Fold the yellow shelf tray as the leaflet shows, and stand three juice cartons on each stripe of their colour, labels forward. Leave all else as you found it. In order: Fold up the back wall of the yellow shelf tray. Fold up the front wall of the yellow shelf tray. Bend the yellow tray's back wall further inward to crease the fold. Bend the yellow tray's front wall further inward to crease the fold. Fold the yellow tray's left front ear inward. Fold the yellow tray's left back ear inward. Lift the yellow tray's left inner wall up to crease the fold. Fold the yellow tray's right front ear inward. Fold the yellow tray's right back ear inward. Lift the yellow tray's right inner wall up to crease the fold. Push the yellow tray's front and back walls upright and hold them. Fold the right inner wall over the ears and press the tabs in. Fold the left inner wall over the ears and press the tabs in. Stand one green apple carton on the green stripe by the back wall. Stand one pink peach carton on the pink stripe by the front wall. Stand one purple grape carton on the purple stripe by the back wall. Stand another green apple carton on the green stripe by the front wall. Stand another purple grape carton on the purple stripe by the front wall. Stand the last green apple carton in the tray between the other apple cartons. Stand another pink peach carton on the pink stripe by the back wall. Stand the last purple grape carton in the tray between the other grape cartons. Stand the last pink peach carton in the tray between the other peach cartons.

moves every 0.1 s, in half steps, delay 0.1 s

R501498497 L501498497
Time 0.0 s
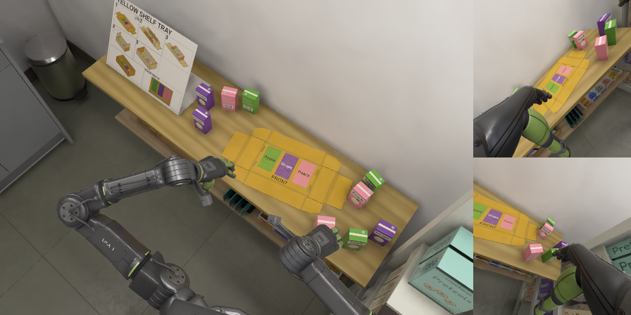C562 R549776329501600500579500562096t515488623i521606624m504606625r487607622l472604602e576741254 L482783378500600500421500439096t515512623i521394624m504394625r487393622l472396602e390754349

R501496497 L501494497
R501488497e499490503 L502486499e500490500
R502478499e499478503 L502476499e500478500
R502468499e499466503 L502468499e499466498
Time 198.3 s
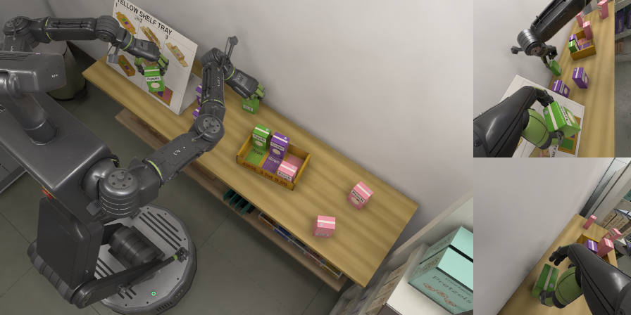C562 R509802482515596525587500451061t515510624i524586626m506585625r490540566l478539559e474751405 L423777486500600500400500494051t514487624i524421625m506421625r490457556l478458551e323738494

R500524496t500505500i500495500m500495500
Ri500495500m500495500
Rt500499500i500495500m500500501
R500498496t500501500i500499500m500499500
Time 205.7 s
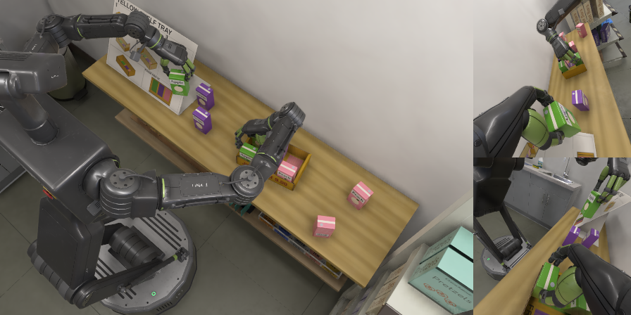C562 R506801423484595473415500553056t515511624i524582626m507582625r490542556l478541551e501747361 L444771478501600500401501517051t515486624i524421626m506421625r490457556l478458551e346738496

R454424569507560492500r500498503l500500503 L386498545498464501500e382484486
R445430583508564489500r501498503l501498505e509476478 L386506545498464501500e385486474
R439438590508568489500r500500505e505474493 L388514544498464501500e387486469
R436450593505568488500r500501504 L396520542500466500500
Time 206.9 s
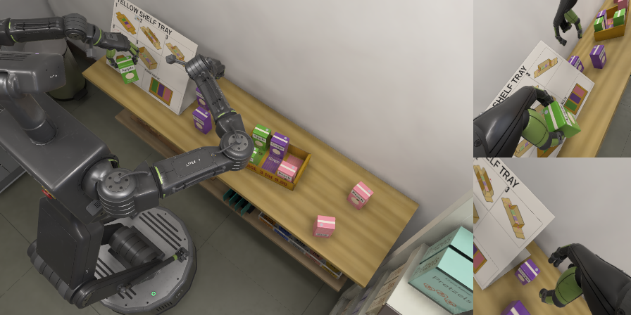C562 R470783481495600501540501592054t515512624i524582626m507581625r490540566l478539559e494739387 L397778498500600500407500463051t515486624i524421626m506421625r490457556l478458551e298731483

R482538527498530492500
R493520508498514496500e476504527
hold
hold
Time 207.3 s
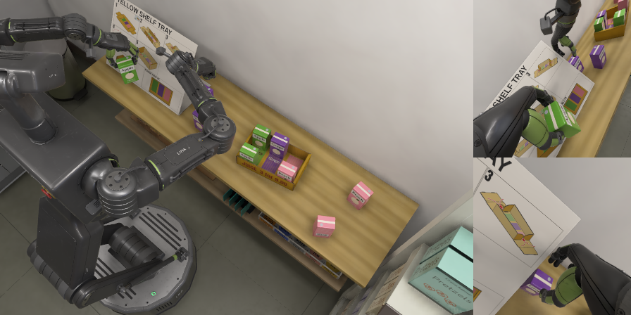C562 R465793489500600500561500579054t515512624i524582626m507581625r490540566l479539560e484742399 L397778498500600500407500463051t515486624i524421626m506421625r490457556l478458551e298732483

hold
hold
hold
hold
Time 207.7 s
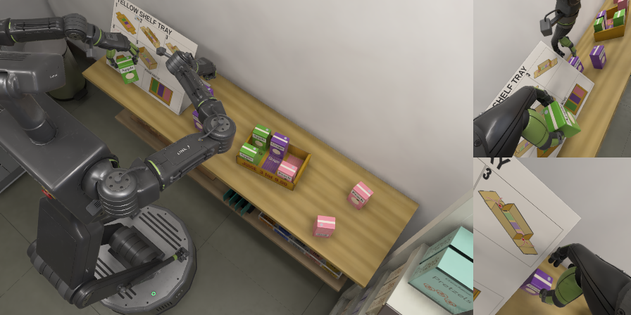C562 R465793488500600500561500579054t515512624i524582626m507581625r490540566l479539560e484742399 L397778498500600500407500463051t515486624i524421626m506421625r490457556l478458551e298732483

R503498496 L502496495
R505498496 L504496494
hold
hold
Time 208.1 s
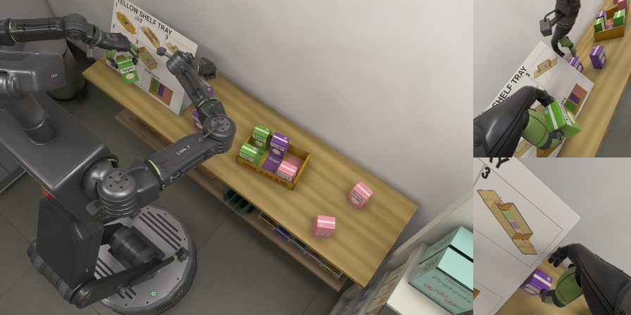C562 R465793488500600500561500579054t515512624i524582626m507581625r490540566l479539560e484742399 L397778497500600500407500463051t515486624i524421626m506421625r490457556l478458551e298732483

R500498496
hold
R502508495
R505526491500502500500
R506542490t500505500i500495500m500495500
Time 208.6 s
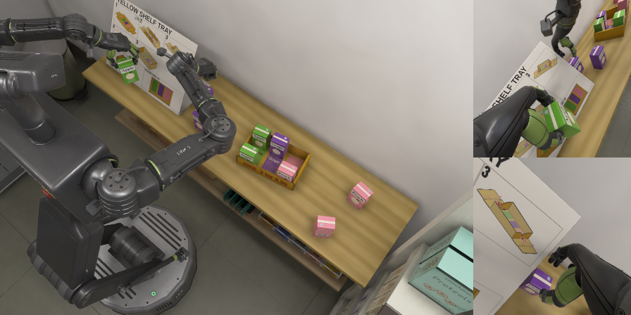C562 R465794488500600500561500579054t515512624i524582626m507581625r490540566l479539560e484743399 L397778497500600500407500463051t515486624i524421626m506421625r490457556l478458551e298732483

R505548491
R502544495t500505500i500495500m500495500
R500532496t500504500i500494500m500495500
R499518498t500504500i500494500m500495500
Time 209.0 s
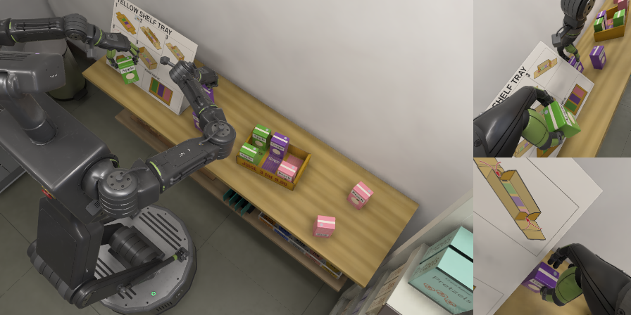C562 R466804487500600500562501578045t515517624i524577626m507576625r490540566l479539560e483748397 L397778497500600500407500463051t515486624i524421626m506421625r490457556l478458551e298732483

Ri500493500m500495500
R498500496t500504500i499498500m500495500
R500498496t500501500i499498500m500499500
Rt500506499i499496499m500498499r500500499l500501498
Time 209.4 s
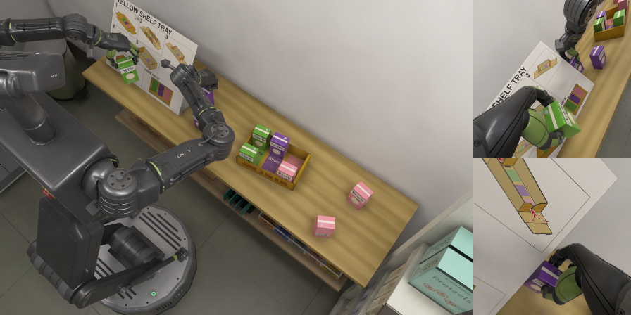C562 R466806487500600500562500578038t515519624i524571626m507572626r490540566l479539560e483750397 L397778497500600500407500463051t515486624i524421626m506421625r490457556l478458551e298732483

Rt500511498i500494498m499496498r500500497l500500497
Rt500512498i500494498l501500497
Rt501512498i499493499m500494499r500500497l501500497
Ri499493499r500500497
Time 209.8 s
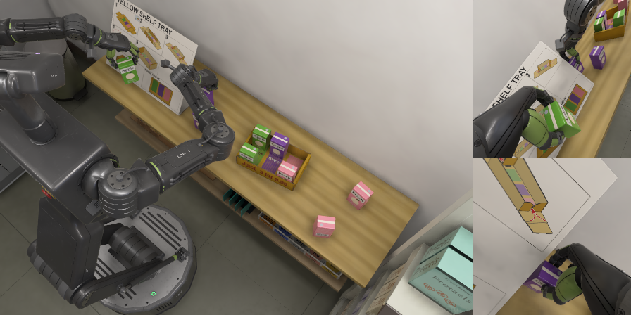C562 R466806487500600500562500578035t515521624i524571625m506571625r490540564l479539557e483750397 L397778497500600500407500463051t515486624i524421626m506421625r490457556l478458551e298732483

R501492497r500500497l500500498
R501484497r500500497l500500498
R500466496e506478504
R501444493r500501497l500501498
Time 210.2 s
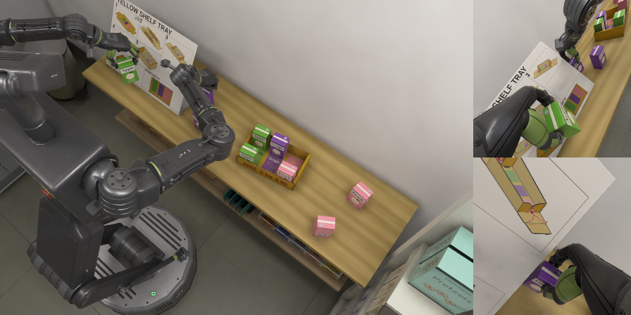C562 R466805487500600500562500578035t515521624i524570626m507570626r490540560l479539555e483749397 L397778497500600500407500463051t515486624i524421626m506421625r490457556l478458551e298732483

R507424483502498499500
R515408466500496500500
R525406446500496500500m499495498r500501498l500501498
R533418426500496500500e549458441
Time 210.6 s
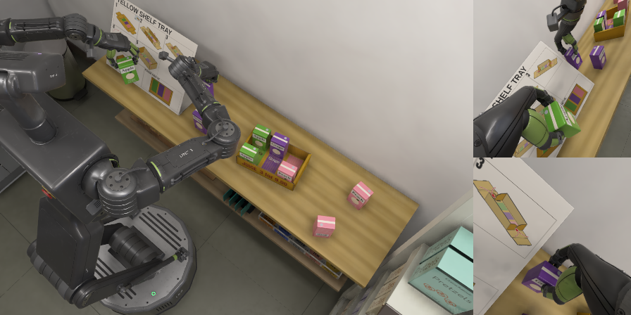C562 R468790483500600500561500579035t515521624i524570626m507570626r490540558l479540553e488742394 L397778497500600500407500463051t515486624i524421626m506421625r490457556l478458551e298732483

R538432414e548464430
R541446411498496501500t500512498r499502499l500501500e543474423
R536462423e533482431
R525476446e523488447
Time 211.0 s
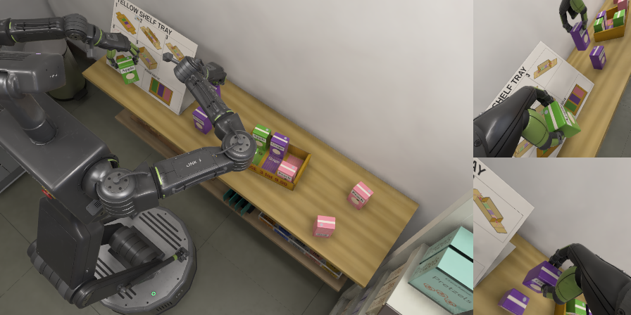C562 R476776466500600500559500581035t515521624i524570626m506570625r490542556l478541551e498734379 L397778497500600500407500463051t515486624i524421626m506421625r490457556l478458551e298732483

R512486470
R505492487
hold
hold
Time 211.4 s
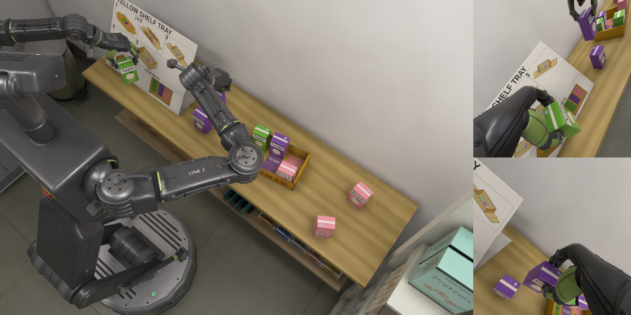C562 R479772459500600500558500581035t515521624i524570626m506570625r490543556l478542551e502733371 L397778497500600500407500463051t515486624i524421626m506421625r490457556l478458551e298732483

hold
B500498500
B500489500
B499476501
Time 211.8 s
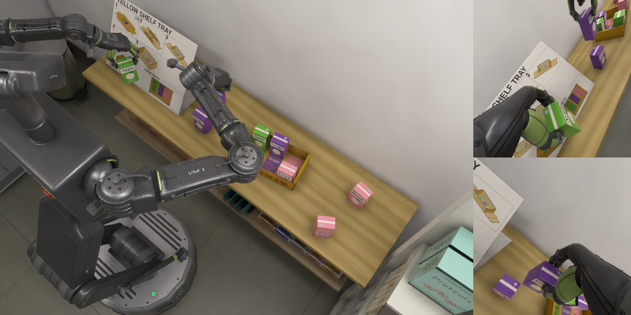C562 R479772459500600500558500581035t515521624i524570626m506570625r490543556l478542551e502733371 L397778497500600500407500463051t515486624i524421626m506421625r490457556l478458551e298732483

B499463501
B499453501
B499445501
B499442501
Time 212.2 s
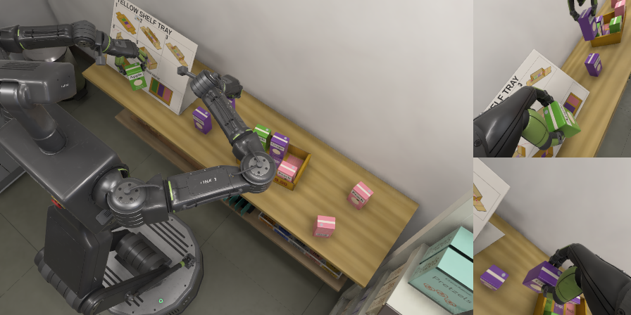C562 R490772449500600499558500581035t515521624i524570626m506570625r490543556l478542551e513733360 L408778488500600500407500463051t515486624i524421626m506421625r490457556l478458551e309732474

B499443501
B499447501
L493500504 B499453501
B499463501
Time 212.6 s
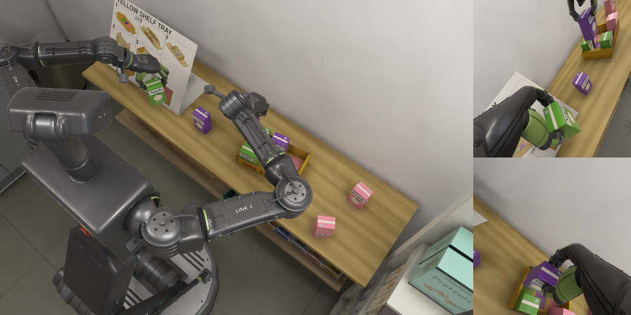C562 R509773433500600500558500582035t515521624i524570626m506570625r490543556l478542551e532733346 L427778471500600500407500463051t515486624i524421626m506421625r490457556l478458551e327732456

B499473500
B499486500
hold
hold
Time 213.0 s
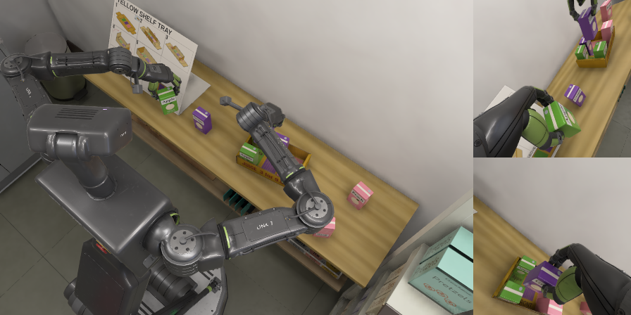C562 R519773424500600500558500582035t515521624i524570626m506570625r490543556l478542551e541733338 L437778462500600500407500463051t515486624i524421626m506421625r490457556l478458551e336732448

hold
hold
hold
hold
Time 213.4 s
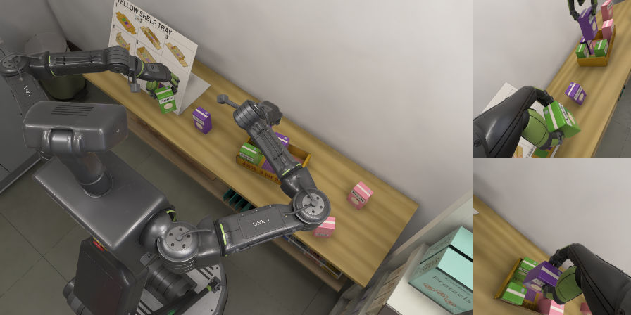C562 R517772426500600499558500582035t515521624i524570626m506570625r490543556l478542551e541733338 L435779464500600500407500463051t515486624i524421626m506421625r490457556l478458551e336732448

hold
hold
hold
R500496496
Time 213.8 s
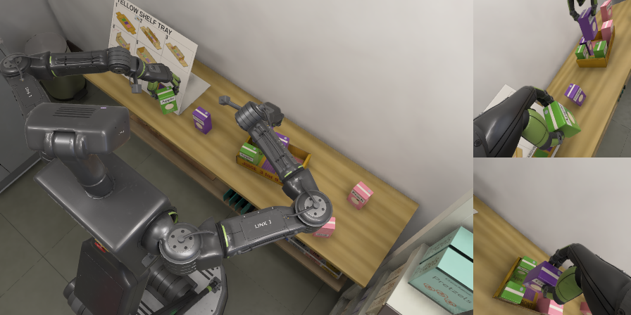C562 R518773425500600500558500582035t515521624i524570626m506570625r490543556l478542551e541733337 L436778463500600500407500463051t515486624i524421626m506421625r490457556l478458551e336732448

R505500487500498500500
R511504477500494500500
R519510462500490500500
R525514450501488502500
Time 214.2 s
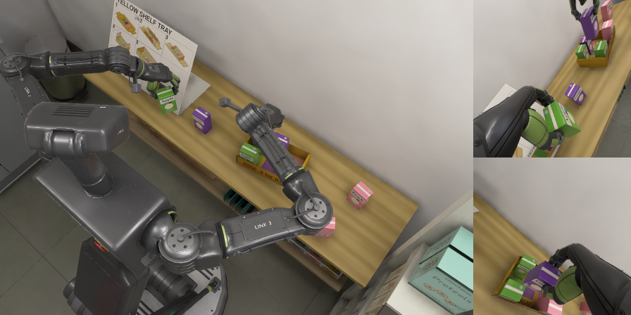C562 R519773423500600499556500583035t515521624i524570626m506570625r490543556l478542551e542733335 L435778463500600500407500463051t515486624i524421626m506421625r490457556l478458551e336732448

R520512455503490501500
R514508469502492499500
R506502486
hold
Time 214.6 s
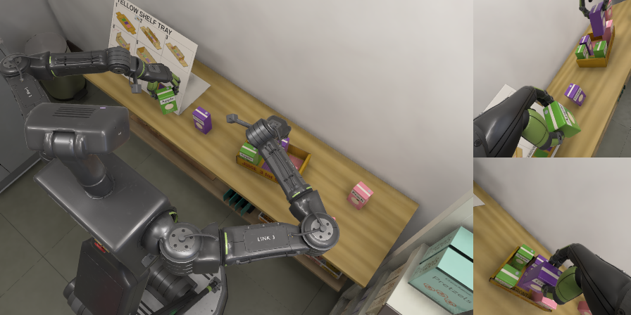C562 R523776414500600501549499587035t515521624i524570626m506570625r490543556l478542551e544735323 L436778463500600500407500463051t515486624i524421626m506421625r490457556l478458551e336732448

hold
hold
hold
R500514496
